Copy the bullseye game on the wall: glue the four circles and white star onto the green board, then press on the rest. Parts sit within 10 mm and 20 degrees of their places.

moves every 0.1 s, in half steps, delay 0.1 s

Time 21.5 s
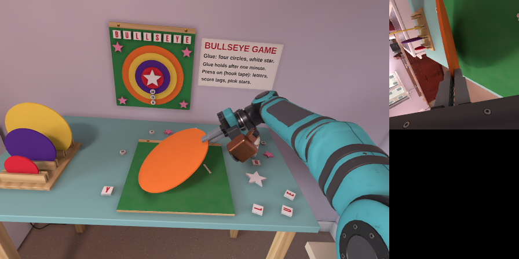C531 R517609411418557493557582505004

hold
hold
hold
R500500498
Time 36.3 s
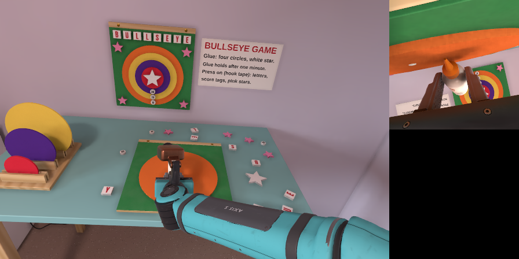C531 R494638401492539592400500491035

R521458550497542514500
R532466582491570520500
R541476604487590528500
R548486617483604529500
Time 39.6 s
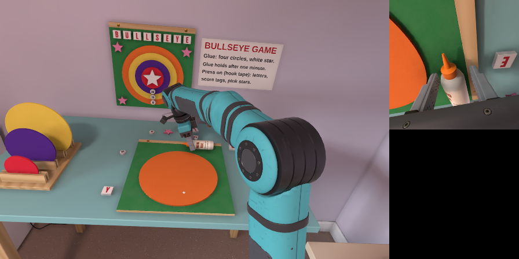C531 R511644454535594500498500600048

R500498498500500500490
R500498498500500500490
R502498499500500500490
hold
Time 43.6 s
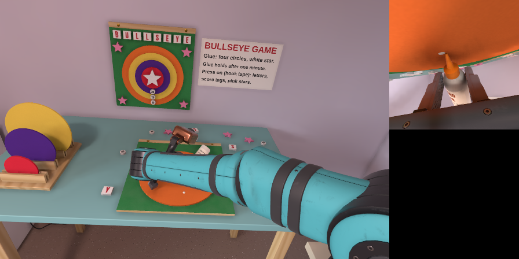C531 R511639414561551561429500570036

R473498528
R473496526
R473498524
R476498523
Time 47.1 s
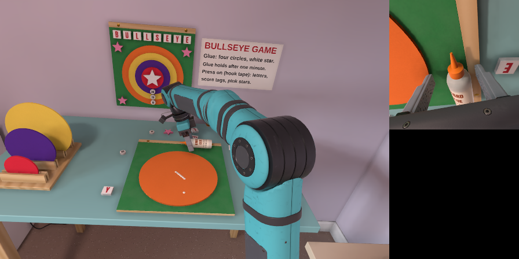C531 R509644454535593492498509600068

R489446493501498506500
R470436489501498513474
R429432479501494531500
R388430469501492548500
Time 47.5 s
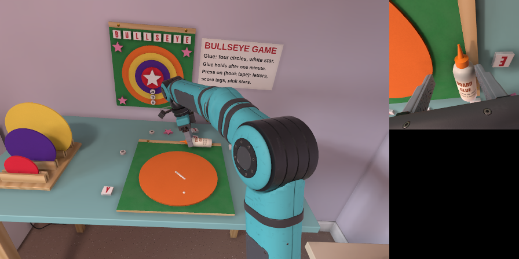C531 R508638454532594492497509600064

R352430456499490564500
R333430451501490572500
R323434449500492576500
R319434448502494577500
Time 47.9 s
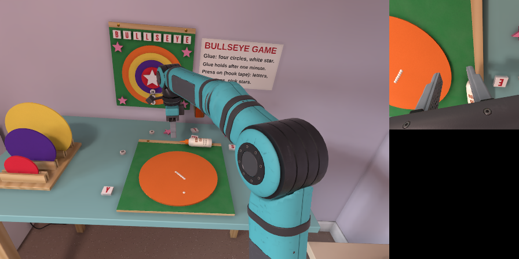C531 R487627448503600493490507599042

R317434447500498576500
R317436449500502576500
R317436449498504576500
R319436450499508574500
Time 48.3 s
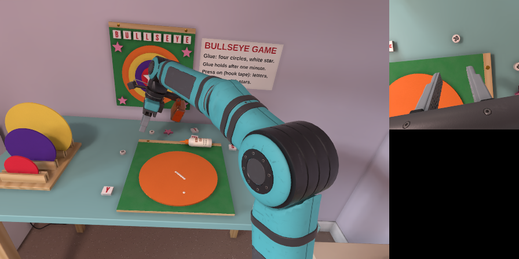C531 R457617440463593493486502599042

R321438450497510571500
R322442453496514567500
R329452457494514560500
R343464462494514552500
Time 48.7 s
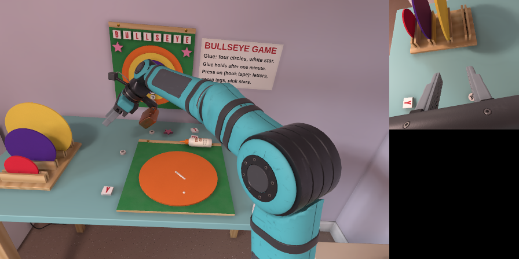C531 R427607432430571495490498600042

R375482472495512538500
R412494483496508524500
R453500491
hold
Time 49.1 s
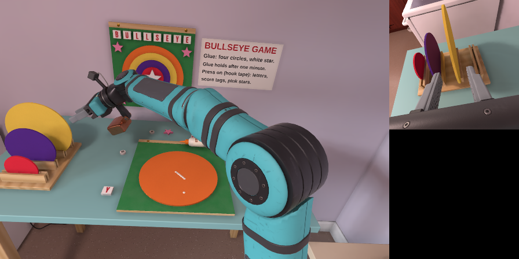C531 R404603427415552498497500600042

hold
hold
hold
R482508498500502502500
R464518497
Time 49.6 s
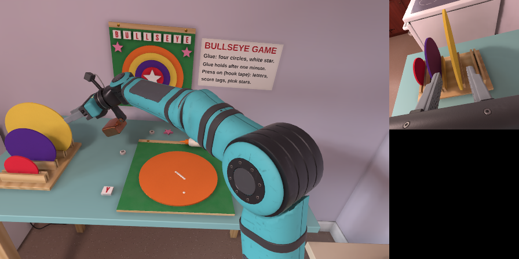C531 R402603427414551498498500600042

R449526498
R449526498
R466516498
hold
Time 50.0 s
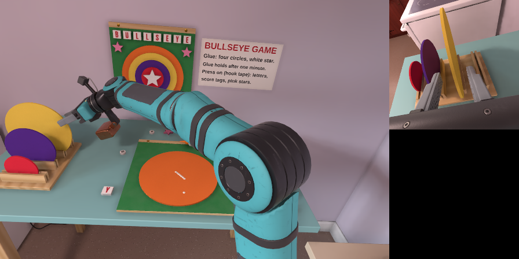C531 R395607427413550499499501600042

hold
hold
R502498499500500500460
R500498498500500500460
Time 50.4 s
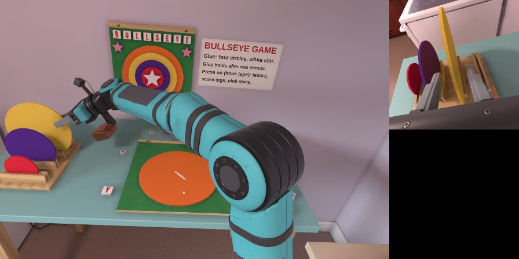C531 R393608427413550499499500600042

R500498498500500500460
R501496496
hold
hold
hold
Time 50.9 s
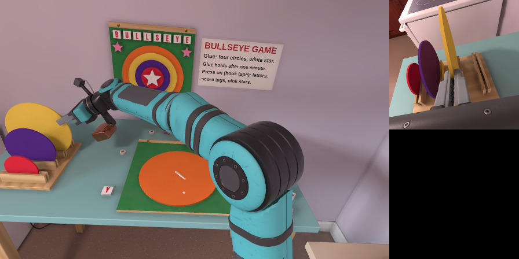C531 R392609427413550499499500600004

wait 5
R503478497
R503456497
R507420498
R515396496
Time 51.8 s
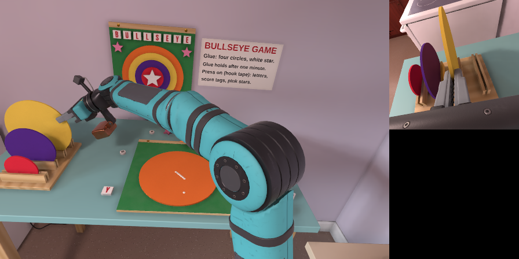C531 R393605427413550499499500600004

R547398495494502499500
R584416492488502497500
R630454490483504494500
R661488488478504490500
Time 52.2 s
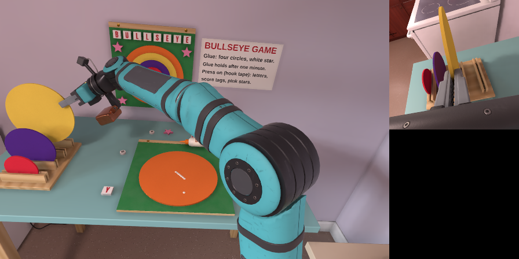C531 R401590426414551498500504600004

R678512486472506487500
R685524483465508483500
R686528479454512478500
R687530475444516476500
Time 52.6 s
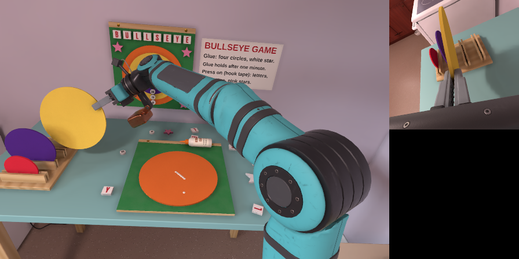C531 R429591424418556492505520598004

R688528473435518472500
R688528473429520470500
R689524476429520470500
R688524480429520472500
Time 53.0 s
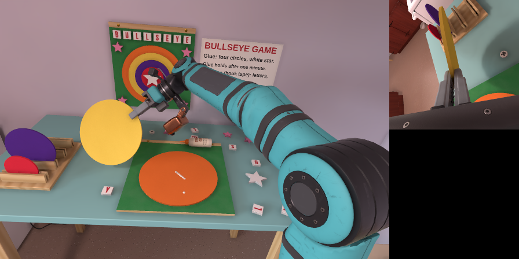C531 R460596420425563479520552583004

R688524482432518475500
R685528483434518476500
R675536483437518479500
R658546485443516480500
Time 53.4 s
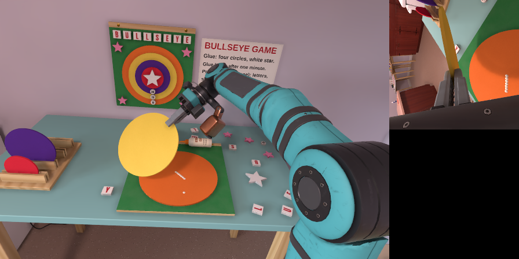C531 R490601418431562463537575555004

R614552487458510486500
R572550493474506490500
R532534493
hold
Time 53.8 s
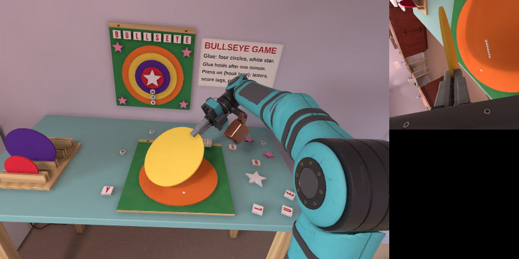C531 R509609416433558453546582534004

hold
R502500499
hold
hold
hold
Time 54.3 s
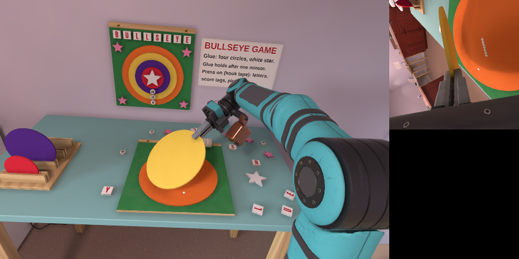C531 R510610416433558453547582533004

hold
R500498500
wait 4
R499506498
R498516500500500502500
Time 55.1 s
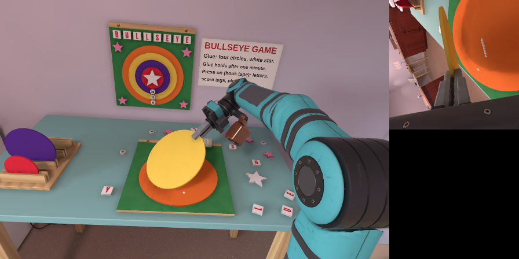C531 R509611416433558453547582533004

R498522500
R500524498
R500518498
R501514496
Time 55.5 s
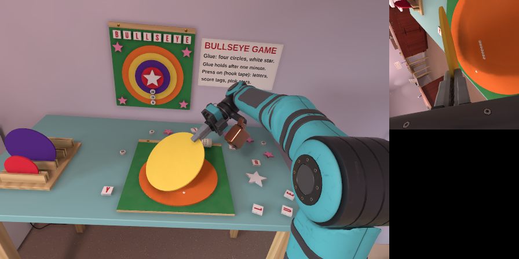C531 R509614417433557453547582533004

R500506498
R500502498500500500532
hold
hold
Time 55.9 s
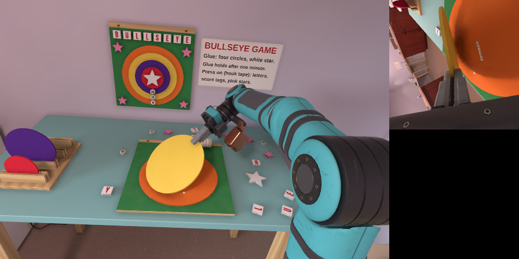C531 R509616417433557453547582533004

hold
hold
hold
hold
hold
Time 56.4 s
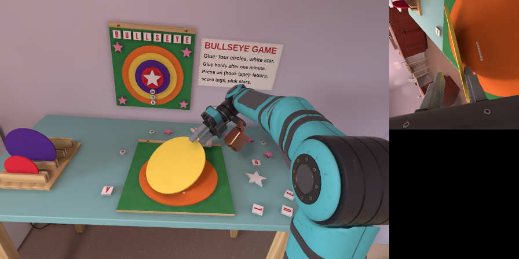C531 R509616417433557453547582533036

R502500499
R506508499
R511520505
R520540509
R525560514
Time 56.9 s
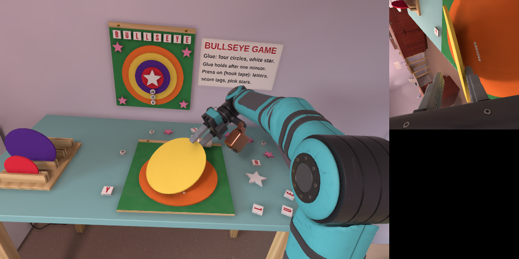C531 R510618417433557453547582533036

R527576515
R525582514
R520576511
R515564508
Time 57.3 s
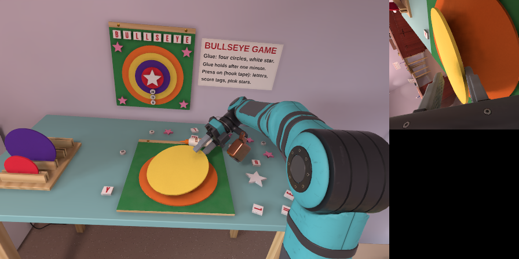C531 R514631420433557453546582533036

R510546502
R506532499
R511518505
R518506511
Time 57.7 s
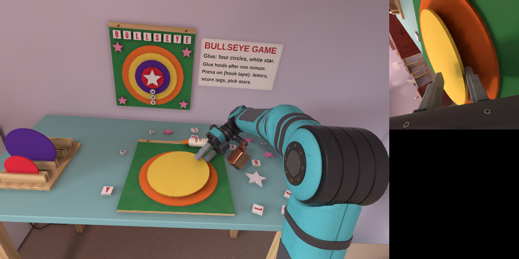C531 R515639421433557453546582533036

R527500517
R532496520
R532496520
R531496518
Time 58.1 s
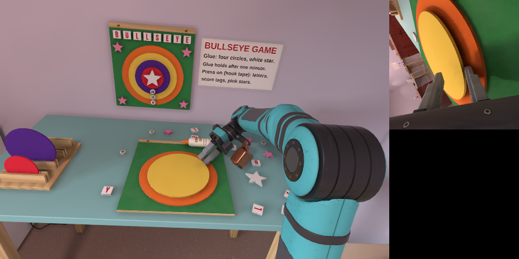C531 R520639424433557453547582533036

R522498511
hold
hold
hold
